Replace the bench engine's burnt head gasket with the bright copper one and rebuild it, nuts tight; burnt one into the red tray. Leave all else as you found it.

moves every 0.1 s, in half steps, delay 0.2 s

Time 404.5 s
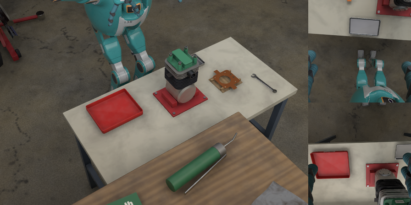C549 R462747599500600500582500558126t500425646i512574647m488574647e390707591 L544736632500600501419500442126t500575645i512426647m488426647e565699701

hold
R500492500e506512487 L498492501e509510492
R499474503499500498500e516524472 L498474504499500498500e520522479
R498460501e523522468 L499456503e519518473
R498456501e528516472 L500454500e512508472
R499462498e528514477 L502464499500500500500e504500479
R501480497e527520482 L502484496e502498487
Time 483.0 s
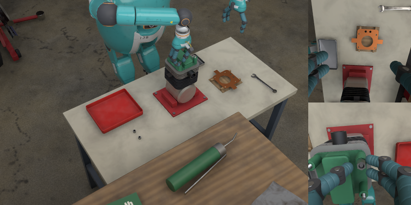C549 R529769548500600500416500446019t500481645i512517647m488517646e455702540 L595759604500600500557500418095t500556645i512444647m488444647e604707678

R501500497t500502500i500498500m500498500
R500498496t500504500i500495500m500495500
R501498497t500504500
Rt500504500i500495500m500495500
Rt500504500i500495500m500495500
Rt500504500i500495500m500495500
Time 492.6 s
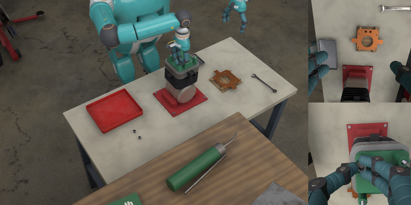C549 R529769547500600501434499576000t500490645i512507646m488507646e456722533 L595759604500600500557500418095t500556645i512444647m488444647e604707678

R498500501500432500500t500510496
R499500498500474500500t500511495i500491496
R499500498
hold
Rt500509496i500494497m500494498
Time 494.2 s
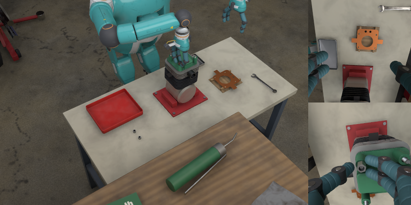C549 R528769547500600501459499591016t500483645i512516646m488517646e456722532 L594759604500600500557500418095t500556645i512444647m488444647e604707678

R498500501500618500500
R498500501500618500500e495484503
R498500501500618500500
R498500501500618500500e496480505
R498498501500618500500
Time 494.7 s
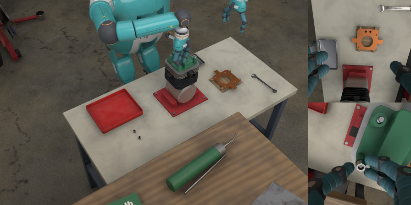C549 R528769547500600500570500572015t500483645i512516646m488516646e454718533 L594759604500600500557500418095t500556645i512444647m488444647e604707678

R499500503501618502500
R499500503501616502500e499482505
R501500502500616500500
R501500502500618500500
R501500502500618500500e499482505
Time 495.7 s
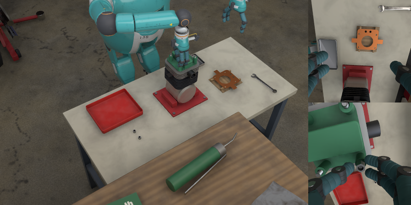C549 R528769547500600501531501405015t500483645i512516646m488516646e454710536 L594759604500600500557500418095t500556645i512444647m488444647e604707678

R500502500500618500500t500505500i500496500m500496500e502478511
R502500499500610500500t500505500
R502498499500570500500t500505500i500496500m500496500
Rt500499500i500496501m500496501
R500502500500492500500t500499500
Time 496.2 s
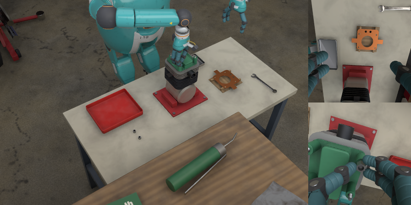C549 R529769547501600501435501424008t500487646i512512646m488512646e454704539 L595759604500600500557500418095t500556645i512444647m488444647e604707678

R500502500500470500500i500496500m500501500
R498500501500436500500i500494500
R498500501500404500500t500504498i500497498m500496498e499512494
R498500501500388500500t500508497i500495497m500493498
R498500501500384500500t500510496i500494496m500491497
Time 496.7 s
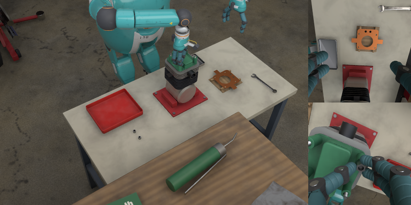C549 R529769547501600501460501408006t500487646i512508648m488511647e454705538 L594759604500600500557500418095t500556645i512444647m488444647e604707678

R497500499500384500500t500511496i500492497
R499498498500384500500t500511495i500492496m500492497e496516493
R499498498500384500500t500512495i500491496m500492497
R499498498500384500500
R500498496500384500500e500512496
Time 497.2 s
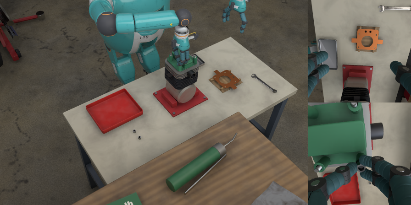C549 R528769548500600500569500427001t500489645i512507646m488507646e454711536 L594759604500600500557500418095t500556645i512444647m488444647e604707678

R500498496500384500500
R501500497500386500500
R501500497502384499500
R501500497502384499500e500514496
R501498497500384500500
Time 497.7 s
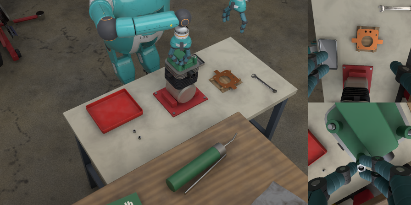C549 R528769547500600500599500514000t500489645i512507646m488507646e454715534 L594759604500600500557500418095t500556645i512444647m488444647e604707678

R503498498499384498500
R503500498500384500500e503510498
R502500499500384500500
R502500499500384500500
R503500501500384500500
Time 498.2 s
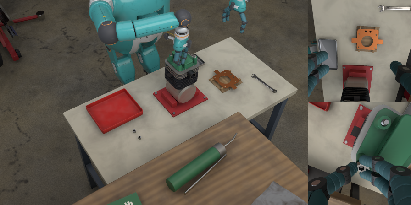C549 R528769547500600500535500594000t500490645i512508646m488507646e455719533 L594759604500600500557500418095t500556645i512444647m488444647e604707678

R503500501500384500500e506512499
R503500501500384500500
R501498502500384500500
R501500502500384500500e502508499
R500500500500392500500
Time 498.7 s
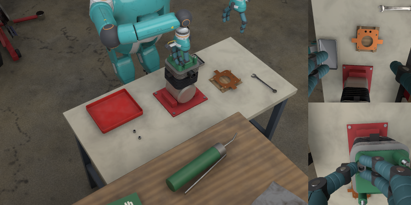C549 R529769547500600500434500575000t500490645i512507646m488507646e456723533 L594759604500600500557500418095t500556645i512444647m488444647e604707678

R500500500500432500500
R499500498500474500500
hold
hold
R499500498500502500500t500509496i500494498m500495498
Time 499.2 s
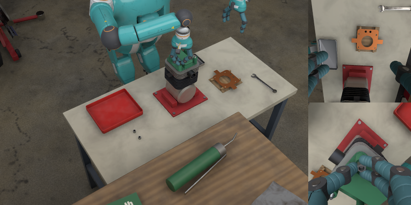C549 R529769547500600501402500522000t500490645i512507646m488507646e457725532 L595759604500600500557500418095t500556645i512444647m488444647e604707678

R499500498500504500500t500503499i500498499m500498499
R499500498500506500500t500499500i500501500m500501500
R499500498500516500500t500498500i500502500m500502500
R499500498500554500500t500497500i500503500m500503500
R499500498500592500500t500496500i500505500m500504500e494486501
R499500498500612500500t500495500i500507500m500507500
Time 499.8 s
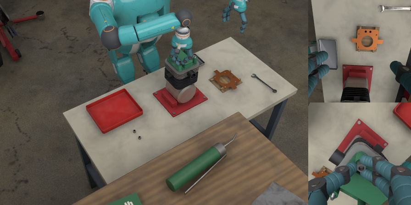C549 R529769547500600501404500528003t500488645i512509646m488508646e457725532 L594759604500600500557500418095t500556645i512444647m488444647e604707678

R497500499500616500500t500497500i500507500m500507500
R497500499500618500500m500506500e494488501
R497500499500618500500i500501500m500502500
R500500500500618500500e498482504
R498502501501618502500m500499500
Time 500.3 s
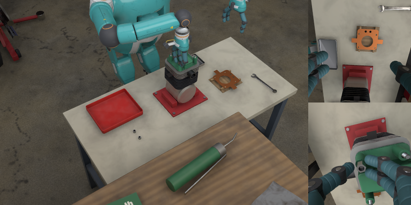C549 R528769547500600501469500595016t500483645i512516646m488516646e455722533 L594759604500600500557500418095t500556645i512444647m488444647e604707678

R498498501500618500500
R498498501500618500500e495486503
R498500501500616500500
R499500503500618500500e499480505
R499502503500618500500
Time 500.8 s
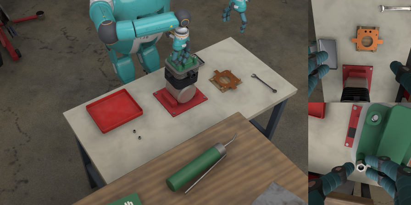C549 R528769547500600500577500564016t500483645i512516646m488516646e454717534 L594759604500600500557500418095t500556645i512444647m488444647e604707678

R501498502500618500500
R501498502500616500500e501482506
R501500502500618500500
R501500502500618500500
R501500502502618499500e499482505
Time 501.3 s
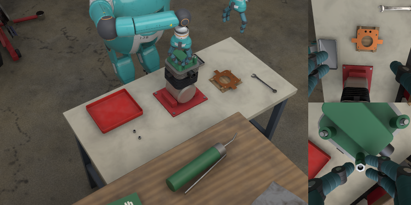C549 R528769547500600500596500472016t500483645i512516646m488516646e454713535 L594759604500600500557500418095t500556645i512444647m488444647e604707678

R501500502500616500500
R503500501500616500500e499478510
R503504501500618500500
R503498501500618500500t500504500i500497500m500497500
R500498500500618500500t500505500i500496500m500496500e502478511
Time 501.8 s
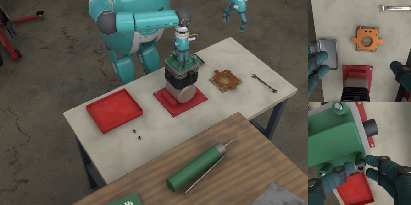C549 R528769548500600500521500402016t500483645i512516646m488516646e454708537 L594759604500600500557500418095t500556645i512444647m488444647e604706678

R502500499500610500500t500505500i500496500
R502500499500568500500t500505500i500496500m500496500
Rt500499500i500496500m500496500
R500502500500492500500i500496500m500496500
R500502500500474500500i500496500m500495500
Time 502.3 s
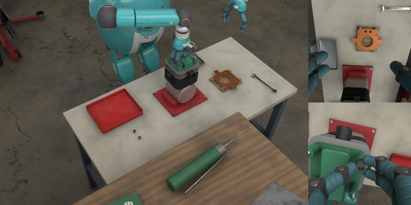C549 R529769547500600500432501427007t500488646i512512646m488512646e454704539 L595759604500600500557500418095t500556645i512444647m488444647e604707678

R498500501500446500500i500495500m500495500
R498500501500420500500i500501500m500495500e498506497
R500500500500408500500t500501500i500499500m500499500
R501500502500406500500t500507498i500495498m500497498
R500500500500406500500t500511496i500491496m500494497
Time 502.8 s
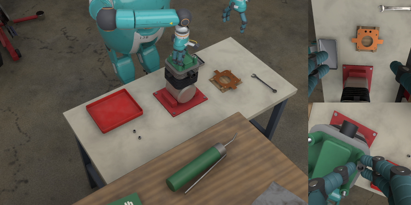C549 R528769547500600500463500407006t500485646i512509647m488508647e454705538 L594759604500600500557500418095t500556645i512444647m488444647e604707678

R500500500500404500500t500514494i500488495m500491496
R500498500500402500500t500510495i500490495m500492496e497512495
R499498498502402499500t500511495i500490496m500492496
R499498498500404500500t500512495i500489496m500492497
R499498498500404500500t500510496i500491497m500494498
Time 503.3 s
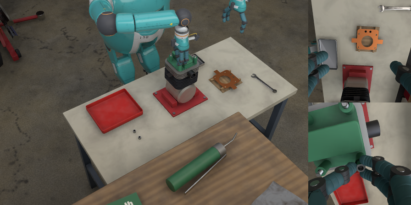C549 R528769548500600500549500413002t500488645i512508646m488507646e454710536 L594759604500600500557500418095t500556645i512444647m488444647e604707678

R499498498500404500500t500508497i500493497m500496499e501508497
R501498497500404500500
R501498497500404500500
R501498497500402500500
R501498497500402500500e498510497
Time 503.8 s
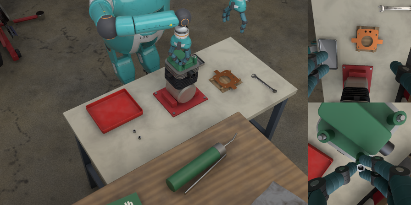C549 R528769547500600500599500483001t500488645i512507647m488506646e454713535 L594759604500600500557500418095t500556645i512444647m488444647e604707678

R501498497500404500500
R501498497500404500500t500510496i500491496m500495498
R501498497500404500500t500511495m500494497
R502498499500404500500t500509496m500495498e503510498
R502498499500402500500t500507497i500492496m500496498
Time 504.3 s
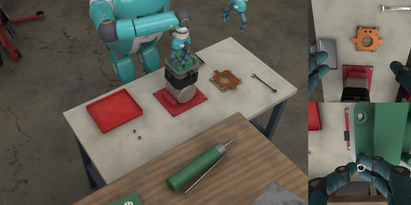C549 R528769547500600500575500566001t500488645i512508647m488506646e455718533 L594759604500600500557500418095t500556645i512444647m488444647e604707678

R502496499500402500500e502506499
R502498499500402500500t500508496i500491496m500495498
R502498499500404500500t500507497i500491496m500495498
R502496499500410500500t500508496i500490496m500494497
R500494500500442500500t500507497i500491496m500495498e500500500
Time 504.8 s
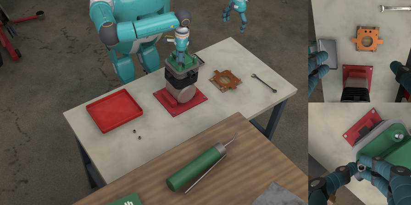C549 R528768547500600500495500600001t500489645i512508647m488507646e455721533 L595759604500600500557500418095t500556645i512444647m488444647e604707678

R500494500m500494498
R500488500i500492497m500495498
R500482500500500500500
R500480500
R500484500
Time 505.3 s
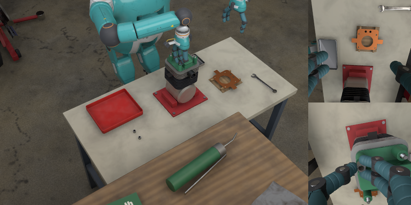C549 R529767546500600500454500589001t500489645i512507646m488507646e456721533 L594759604500600500557500418095t500556645i512444647m488444647e604707678

R499490503
hold
R500500500
hold
hold
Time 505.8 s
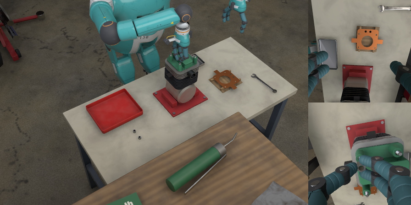C549 R529763547500600500454500589001t500489645i512507647m488507646e456719533 L594759604500600500557500418095t500556645i512444647m488444647e604707678

R500500500
R492500493500504500500
R480498481500510500500
R460498463500518500500
R438496444500528500500
R420500428500538500500e415496489
R408508417500544500500e405500492
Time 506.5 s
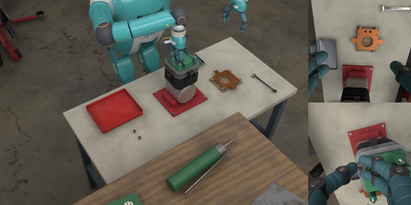C549 R521763539500600500466500594001t500489645i512507647m488507646e448720531 L595759604500600500557500418095t500556645i512444647m488444647e604707678

R405524414500548500500e403510496
R409548418501550502500e414520499
R418570425500550500500e420526502
R427590433498548501500e435530503
R433600439498546501500
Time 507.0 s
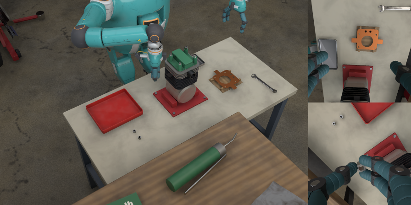C549 R497772517501600501509499600001t500489645i512507647m488507646e423723530 L594759604500600500557500418095t500556645i512444647m488444647e604707678

R437600442500546500500i500492496
R437604442500546500500
R437604442500546500500
R438606444500546500500
R442608448500546500500e485534502
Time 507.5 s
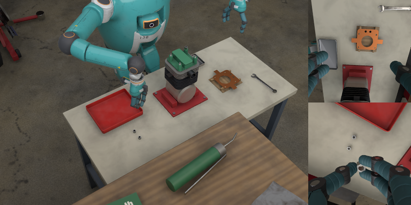C549 R479800501500600501550499586001t500489645i512507646m488507646e411733531 L594759604500600500557500418095t500556645i512444647m488444647e604707678

R454610455498546501500t500509496i500491496m500493497e496536500
R465608467498542501500t500510496i500490496e505542497
R477596481500532500500t500511495i500490495m500492496
R486574487500522500500i500489495
R493552492497512499500t500509496i500491496m500493497
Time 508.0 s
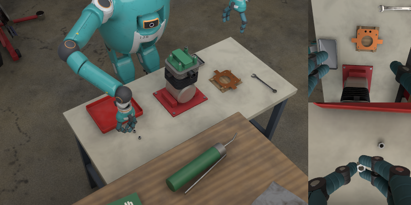C549 R468826491500600501578499563000t500489645i512507646m488506646e410741531 L594759604500600500557500418095t500556645i512444647m488444647e604707678

R499542498t500507497i500492497m500495498
R500532500500502500500
R500522500
R500512500t500504498i500496498m500498499
Rt500501500i500500499m500499500
